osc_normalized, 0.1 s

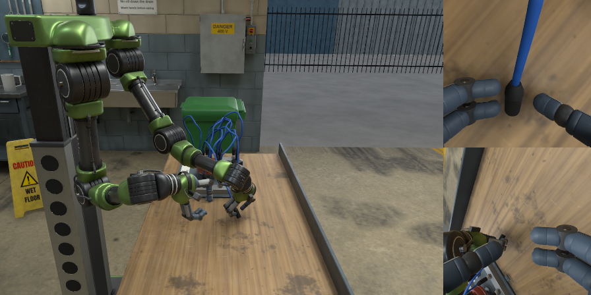R 447 -305 206, 57 33 -75, -53 -54 -65, 26, tips 0 -22 129, 12 21 130, -12 21 130. L 553 -40 24, -21 29 -93, 81 59 0, 30, tips 0 24 129, 12 -23 131, -12 -23 130. Base. Camera 489 -1193 750, 0 93 -36, 100 0 1

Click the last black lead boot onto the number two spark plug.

[0.000, 0.000, 0.000, 0.000, 0.000, 0.000, 0.58, 0.000, 0.000, 0.000, 0.000, 0.000, 0.000, 0.000, 0.000, 0.000, -0.002, -0.003, -0.004, 0.000, 0.000, 0.000, 0.53, 0.000, 0.000, 0.000, 0.000, 0.000, 0.000, 0.000, 0.000, 0.000, 0.000, 0.000, 0.000]
